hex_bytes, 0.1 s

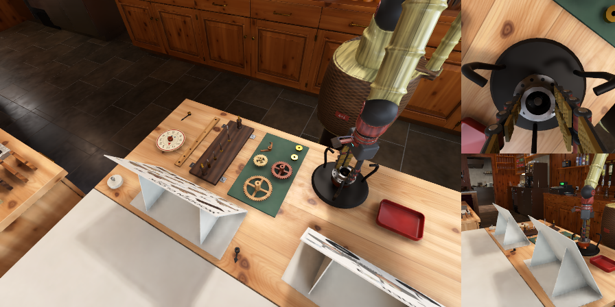R 348 717 464, 0 100 0, -11 0 99, 49. Base. Camera 810, -6 78 62, 100 8 0

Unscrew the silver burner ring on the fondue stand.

8008008008017FF598B26800800800
